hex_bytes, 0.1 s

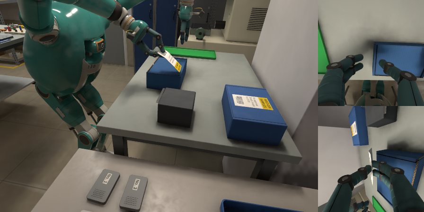R 14 230 767, 80 57 -20, -55 82 14, 0, tips 0 -6 145, 12 7 147, -12 8 146. L 126 230 969, 1 100 2, -24 2 -97, 36, tips 0 27 146, 12 -26 147, -12 -26 147. Base. Camera 1246, 2 54 84, 100 -3 0

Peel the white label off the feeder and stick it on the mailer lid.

7078017EF8077EF802FFF800800800800800800800800800800800800800800800B79800800800800800800800800800800800800
